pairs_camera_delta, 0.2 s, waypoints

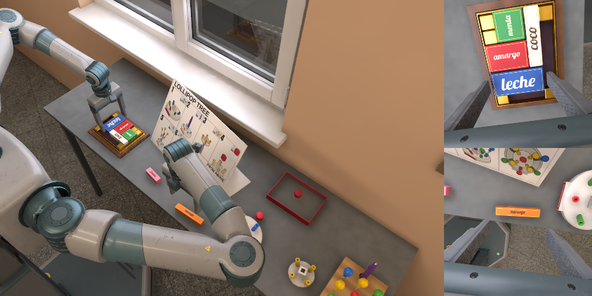R -121 172 1212, -1 61 80, 76 52 -39, 103. L -458 -115 1538, 0 60 80, -65 61 -46, 103. Base. Camera 1208, 1 -61 -80

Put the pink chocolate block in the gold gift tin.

R: position x=+0 y=+0 z=+0 rotation rx=-0.1 ry=+0.2 rz=+0.4 | L: position x=+10 y=-6 z=-32 rotation rx=+0.0 ry=-3.7 rz=-4.7 | base forward=+0 left=+0 turn_left=+0.0
